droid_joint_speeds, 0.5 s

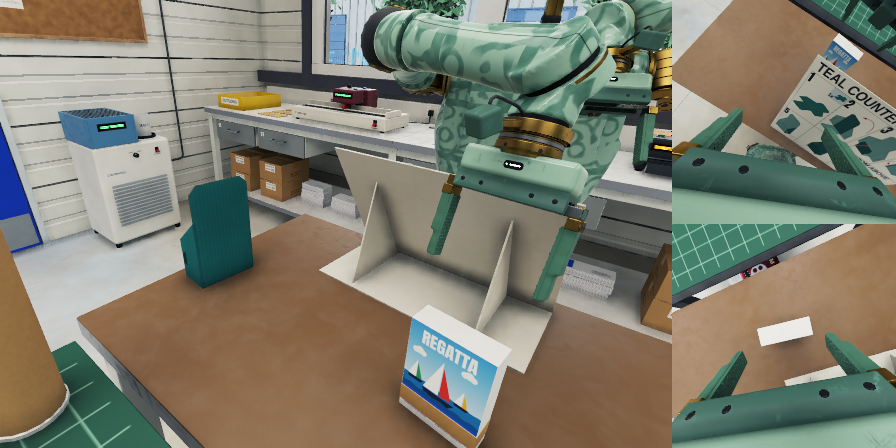R joints 106 13 -105 65 -124 95 54, 630 -117 227, 30 -16 -94, -50 -87 -1, 110. L joints 129 20 -98 137 115 -99 -33, 351 51 305, 53 -1 -85, -2 -100 1, 110. Torso joints 372. Base. Camera 1000 -185 429, -87 -24 -43, -28 96 3

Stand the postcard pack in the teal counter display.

[-0.07, 0.01, -0.01, 0.01, -0.02, -0.06, 0.03, 0.00, 0.00, 0.00, 0.00, 0.00, 0.00, 0.00, 0.00, 0.00, 0.000, 0.000, 0.000, 0.000]
